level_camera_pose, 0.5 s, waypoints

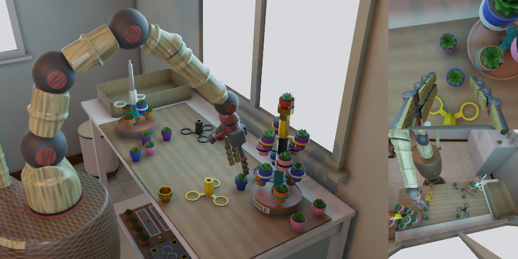R 152 876 1248, 21 97 11, 42 1 -91, 68. Base. Camera 992, -1 50 87, 100 2 0
R538719562521597511542501409068 B500500500

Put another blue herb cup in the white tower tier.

R540721561522597510542500409068 B500499500
